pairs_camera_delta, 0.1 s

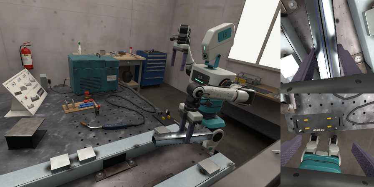R 270 -196 1163, -10 92 39, -31 -40 86, 128. L 223 224 805, -9 92 39, 28 40 -87, 50. Base. Camera 719, 10 -92 -39

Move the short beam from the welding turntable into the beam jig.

R: position x=+0 y=+0 z=+0 | L: position x=+0 y=-3 z=-1 rotation rx=+0.0 ry=+0.0 rz=+0.0 grip=-16 | base forward=-2 left=+0 turn_left=-0.4
